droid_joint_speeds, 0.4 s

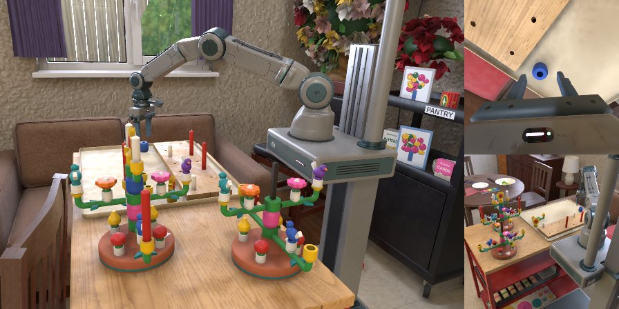R joints 31 64 -14 59 15 59 -3, 594 -407 75, 0 0 -100, 67 74 0, 60. Torso joints 589. Base. Camera 741 1062 493, -33 -89 -32, -94 33 4

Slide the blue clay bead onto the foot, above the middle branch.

[0.01, 0.04, 0.00, -0.05, 0.00, 0.01, 0.00, 0.45, 0.000, 0.000, 0.000, 0.000]
